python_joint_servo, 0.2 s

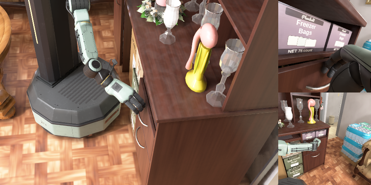R joints 38 -5 77 70 -41 -63, 536 -136 136, 44 30 -85, 89 -25 38, 51, tips 19 21 149, 28 92 150, 6 91 150, -16 92 145. Torso joints 533. Camera 1066 -1005 1360, -34 57 -75, 81 58 7
arm.servo_j([0.667, -0.093, 1.341, 1.225, -0.721, -1.101])
arm.gripper.move(0.051)
arm.move_thumb(0.019, 0.021, 0.149)
arm.move_index(0.028, 0.092, 0.150)
arm.move_middle(0.006, 0.091, 0.150)
arm.move_ring(-0.016, 0.092, 0.145)
torso.move(0.533)

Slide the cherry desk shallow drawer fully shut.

arm.servo_j([0.760, -0.107, 1.390, 1.194, -0.823, -1.103])
arm.gripper.move(0.077)
arm.move_thumb(0.019, 0.009, 0.149)
arm.move_index(0.032, 0.117, 0.148)
arm.move_middle(0.006, 0.102, 0.150)
arm.move_ring(-0.016, 0.103, 0.145)
